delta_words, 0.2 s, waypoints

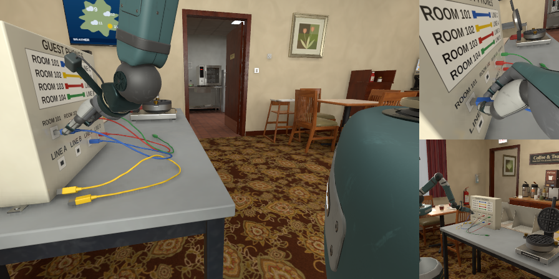R -318 102 437, -79 60 -12, -20 -6 98, 1, tips 17 36 124, 16 60 125, 6 45 63. Base. Camera 1023, 0 28 96, 100 0 0

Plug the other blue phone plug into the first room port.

R left 1 tipaway 0 close 1t501511496i501489496m500500500 B500500500
